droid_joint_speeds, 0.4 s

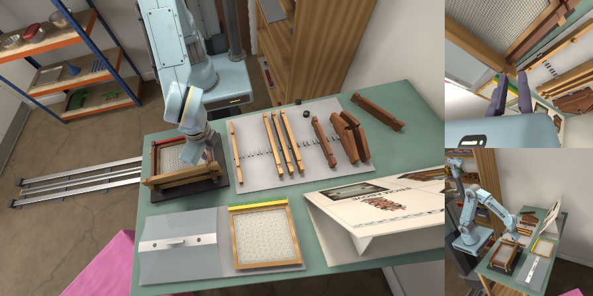R joints -8 23 -6 109 -11 56 -74, 518 32 148, 0 1 -100, -87 50 0, 18. Torso joints 498. Base. Camera 821 139 650, -51 -11 -86, 11 98 -19

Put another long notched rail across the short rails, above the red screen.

[-0.55, 0.03, -0.19, 0.14, 0.17, -0.20, 1.40, 0.75, 0.000, 0.000, 0.000, 0.000]
